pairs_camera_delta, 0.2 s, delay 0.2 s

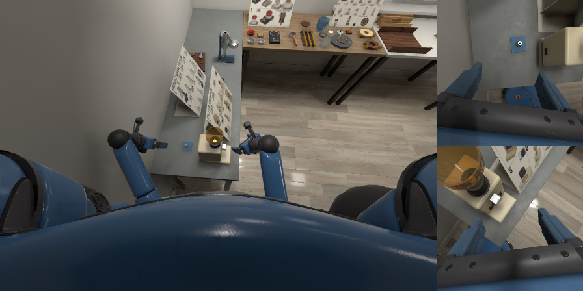R 116 -12 793, -29 -5 96, 77 -60 20, 94. L -312 -13 794, 20 4 98, 95 23 -20, 94. Base. Camera 988, 0 -42 -91

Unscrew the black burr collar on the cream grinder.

R: position x=-13 y=-1 z=-5 rotation rx=+0.5 ry=-1.5 rz=-1.0 grip=-40 | L: position x=+8 y=-1 z=+2 rotation rx=+1.5 ry=-0.2 rz=-0.4 grip=-22
